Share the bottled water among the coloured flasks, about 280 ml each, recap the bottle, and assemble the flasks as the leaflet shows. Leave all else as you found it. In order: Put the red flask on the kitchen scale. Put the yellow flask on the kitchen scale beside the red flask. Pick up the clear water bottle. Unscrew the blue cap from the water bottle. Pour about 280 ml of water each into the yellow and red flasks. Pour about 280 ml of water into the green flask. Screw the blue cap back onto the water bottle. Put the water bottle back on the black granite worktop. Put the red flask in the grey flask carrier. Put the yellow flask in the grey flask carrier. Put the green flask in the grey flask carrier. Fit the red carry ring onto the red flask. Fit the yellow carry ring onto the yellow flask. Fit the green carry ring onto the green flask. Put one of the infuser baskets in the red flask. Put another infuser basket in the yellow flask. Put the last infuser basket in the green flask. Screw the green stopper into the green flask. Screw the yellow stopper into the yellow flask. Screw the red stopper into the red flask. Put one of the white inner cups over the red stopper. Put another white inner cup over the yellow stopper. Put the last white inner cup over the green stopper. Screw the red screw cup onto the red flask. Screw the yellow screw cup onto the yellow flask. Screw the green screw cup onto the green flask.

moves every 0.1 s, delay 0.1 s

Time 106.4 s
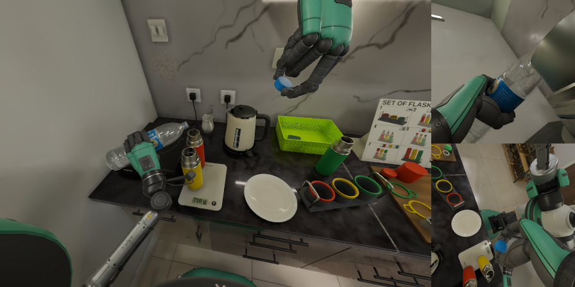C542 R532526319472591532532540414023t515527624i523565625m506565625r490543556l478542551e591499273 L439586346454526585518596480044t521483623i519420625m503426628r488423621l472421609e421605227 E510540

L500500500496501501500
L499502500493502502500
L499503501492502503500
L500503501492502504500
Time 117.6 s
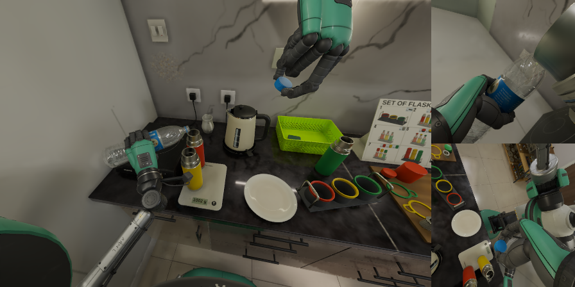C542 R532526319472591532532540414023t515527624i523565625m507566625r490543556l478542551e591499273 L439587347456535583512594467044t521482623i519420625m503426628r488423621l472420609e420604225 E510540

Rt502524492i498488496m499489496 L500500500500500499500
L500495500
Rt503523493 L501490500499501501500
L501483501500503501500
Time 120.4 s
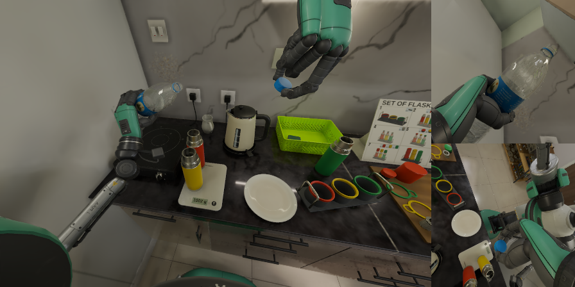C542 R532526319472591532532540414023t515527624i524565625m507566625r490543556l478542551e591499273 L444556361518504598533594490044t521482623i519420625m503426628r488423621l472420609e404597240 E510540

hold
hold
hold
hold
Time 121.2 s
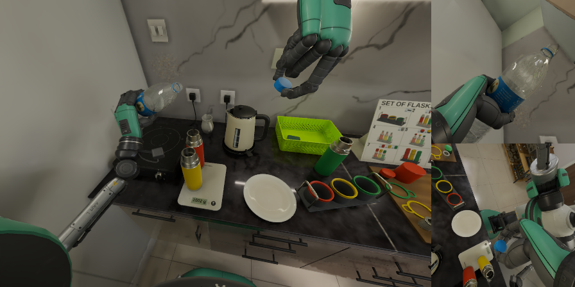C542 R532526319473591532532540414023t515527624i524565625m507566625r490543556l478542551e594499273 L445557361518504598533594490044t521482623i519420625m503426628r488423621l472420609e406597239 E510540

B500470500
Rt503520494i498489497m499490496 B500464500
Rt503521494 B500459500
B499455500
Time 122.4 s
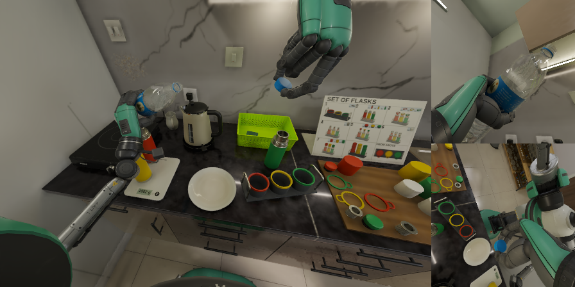C542 R532526319472591532532540414023t516527624i524566626m506565625r490543556l478542551e595499272 L444556361518504598532594490044t521482623i519420625m503426628r488423621l472420609e407597239 E510540

B499439500
B500440500
B500442500
B500445500
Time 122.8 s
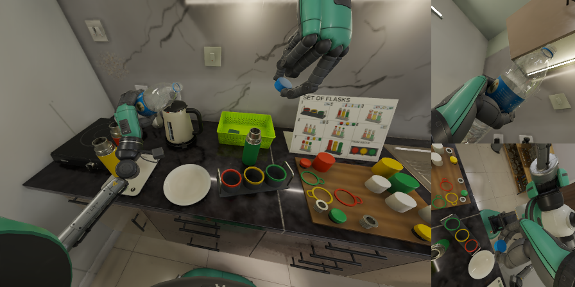C542 R532526319472591532532540414023t516527624i524566626m506565625r490543556l478542551e594499273 L444556361518504598532594491044t521482623i519420625m503426628r488423621l472420609e406597240 E510540

B500449500
Rt500518495i498489497m500491497 B500453500
B499458500
B499463500
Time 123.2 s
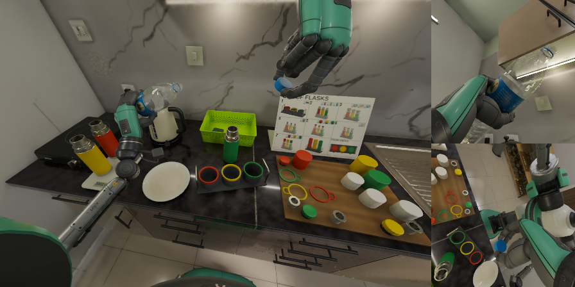C542 R532526319472591532532540414023t516527624i523566626m506565625r490543556l478542551e593499273 L444556361518504598532594490044t521482623i519420625m503426628r488423621l472420609e405597239 E510540

B500469500
Rt502518495i499491497m500492497 B500475500
Rt502517495 B500481500
B500487500
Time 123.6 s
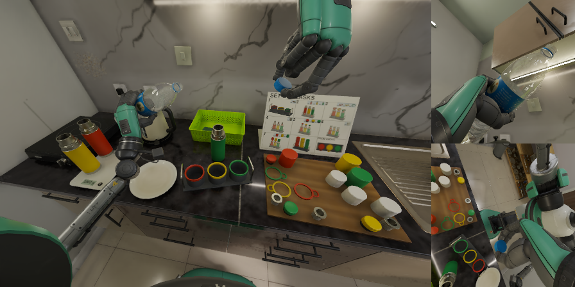C542 R532526319472591532532540414023t515527624i524565625m507566625r490543556l478542551e592499273 L444556361518504598532594490044t521482623i519420625m503426628r488423621l472420609e404597240 E510540

B500494500
Rt502519494m500491496
hold
hold
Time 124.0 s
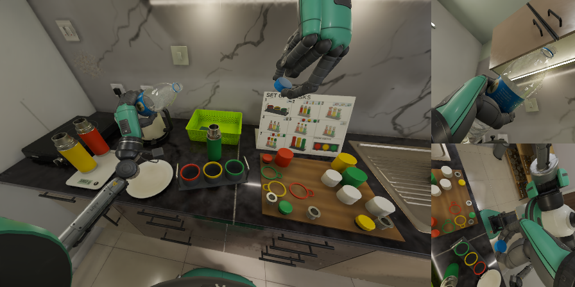C542 R532526319472591532532540414023t515527624i524565625m507566625r490543556l478542551e591499273 L444556361518504598532594490044t521482623i519420625m503426628r488423621l472420609e403597240 E510540

Rt503520494i498489497m499490496
Rt503521493
hold
hold
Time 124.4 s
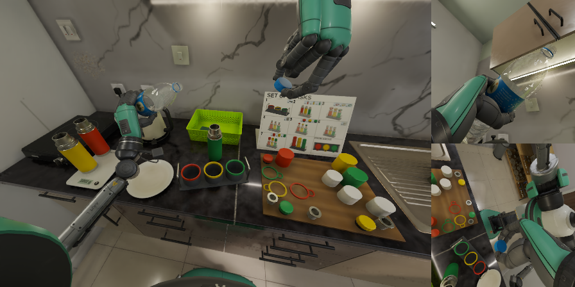C542 R532526319472591532532540414023t515527624i524565625m506566625r490543556l478542551e591499273 L444556361518504598532594490044t521482623i519420625m503426628r488423621l472420609e403597240 E510540

hold
L499498500499500500500
hold
Rt502522493i498488496m500489496 L501498499
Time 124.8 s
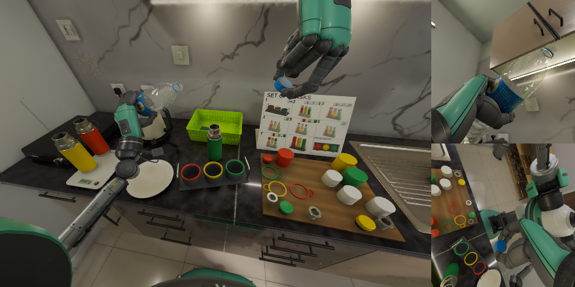C542 R532526319472591532532540414023t515528624i524566625m506566625r490543556l478542551e592499273 L444556361518504598533594490044t521482623i519420625m503426628r488423621l472420609e404597240 E510540

hold
hold
hold
hold
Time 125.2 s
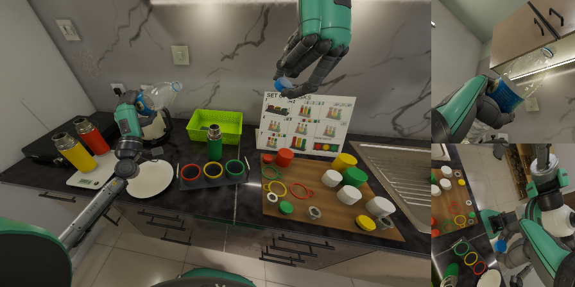C542 R532526319472591532532540414023t515528624i524565625m507566625r490543556l478542551e591499273 L445556361518504598533594490044t521482623i519420625m503426628r488423621l472420609e404597240 E510540

hold
Rt502521494
hold
hold
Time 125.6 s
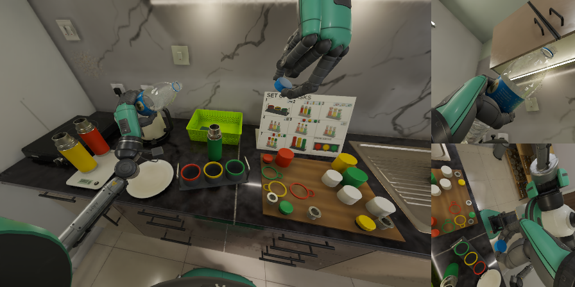C542 R532526319472591532532540414023t515527624i523565625m507565625r490543556l478542551e591499273 L444556361518504598533594490044t521482623i519420625m503426628r488423621l472420609e404597240 E510540

Rt502521493i498490497m499491496
Rt502520494m499491497
hold
Rt502522493i499489497
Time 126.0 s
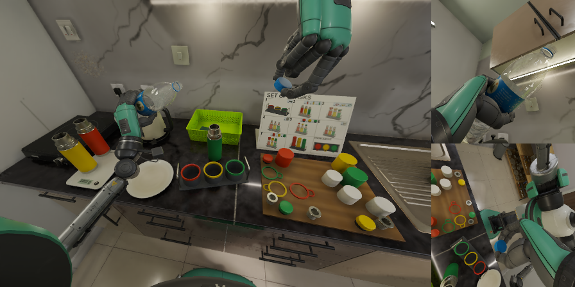C542 R532526319472591532532540414023t515527624i523565625m506565625r490543556l478542551e591499273 L444556361518504598533594490044t521482623i519420625m503426628r488423621l472420609e404597240 E510540

Rm500490496
Rt502521493
hold
Rt501520494i498490497m500491496
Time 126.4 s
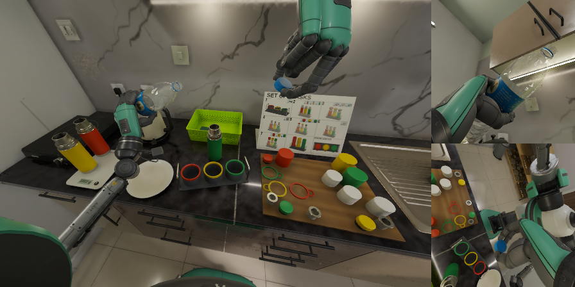C542 R532526319472591532532540414023t515527624i524565625m506565625r490543556l478542551e591499273 L444556361518504598533594490044t521482623i519420625m503426628r488423621l472420609e404597240 E510540

hold
hold
hold
hold
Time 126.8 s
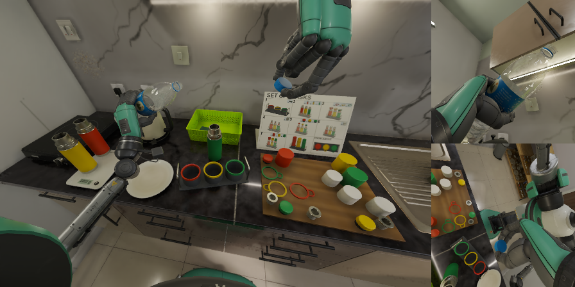C542 R532526319472591532532540414023t515527624i523565625m506566625r490543556l478542551e591499273 L445556361518504598533594490044t521482623i519420625m503426628r488423621l472420609e404597240 E510540

hold
hold
hold
hold
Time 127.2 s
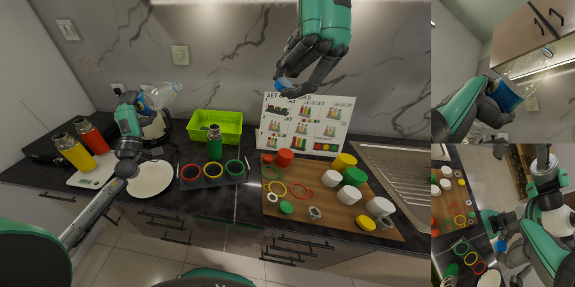C542 R532526319472591532532540414023t515527624i523565625m506566625r490543556l478542551e591499273 L445556361518504598533594490044t521482623i519420625m503426628r488423621l472420609e404597240 E510540

hold
hold
L502502499500497502500
L505506497500494503500
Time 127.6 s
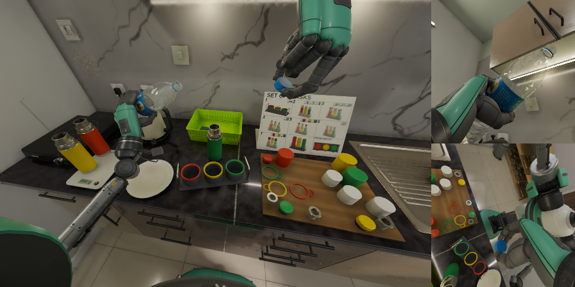C542 R532526319472591532532540414023t515527624i523565625m506566625r490543556l478542551e591499273 L445556361518504598533594490044t521482623i519420625m503426628r488423621l472420609e405598240 E510540

L509510496499490505500
L511513495499487507500
L513515495499485508500
L513516495498484508500
